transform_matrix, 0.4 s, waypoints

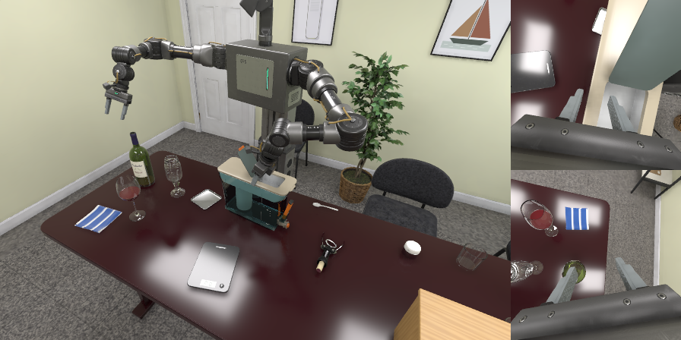R 578 -531 1190, 45 -8 -89, 43 -85 29, 70. L 406 228 1034, 3 -35 -94, -100 -9 0, 46. Base. Camera 1141 759 1722, -66 -48 -57, -60 80 2
right matrix: 0.784 0.432 0.445 0.578 0.516 -0.853 -0.079 -0.531 0.346 0.292 -0.892 1.190; gripper: 0.070
left matrix: 0.090 -0.996 0.030 0.406 -0.931 -0.095 -0.351 0.228 0.353 0.003 -0.936 1.034; gripper: 0.046
base: 0.000 0.000 0.000

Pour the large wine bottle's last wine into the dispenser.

right matrix: 0.784 0.433 0.445 0.578 0.516 -0.853 -0.079 -0.531 0.346 0.291 -0.892 1.191
left matrix: 0.088 -0.996 0.032 0.404 -0.935 -0.094 -0.343 0.236 0.344 0.001 -0.939 1.081
